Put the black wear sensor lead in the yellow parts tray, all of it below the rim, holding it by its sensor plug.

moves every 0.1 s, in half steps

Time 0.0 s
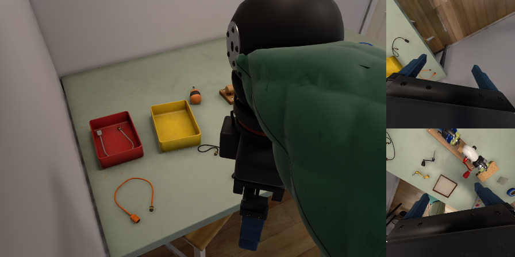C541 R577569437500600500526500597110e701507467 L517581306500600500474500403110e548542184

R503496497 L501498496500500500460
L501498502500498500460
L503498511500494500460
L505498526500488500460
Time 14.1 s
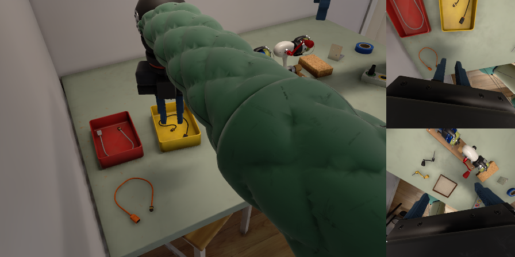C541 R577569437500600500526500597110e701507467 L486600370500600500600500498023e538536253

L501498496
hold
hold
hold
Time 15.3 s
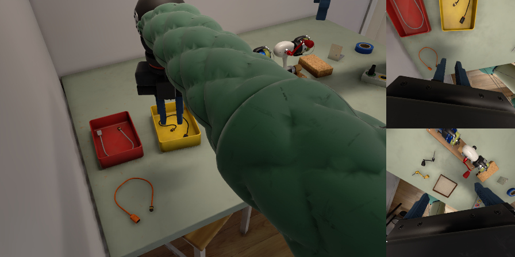C541 R577569437500600500526500597110e701507467 L486600370500600500600500498023e537536253

hold
hold
hold
hold
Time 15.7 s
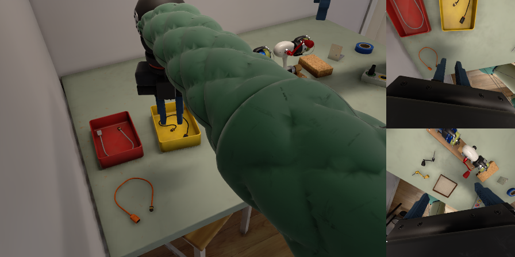C541 R577569437500600500526500597110e701507467 L486600370500600500600500498023e537536253

hold
hold
hold
hold
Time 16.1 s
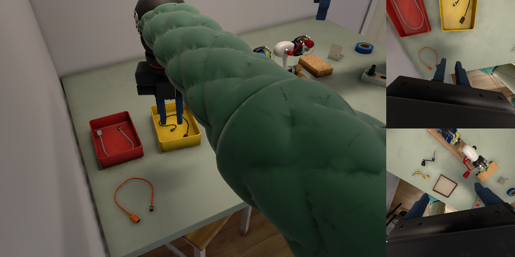C541 R577569437500600500526500597110e701507467 L486600370500600500600500498023e537536253

done
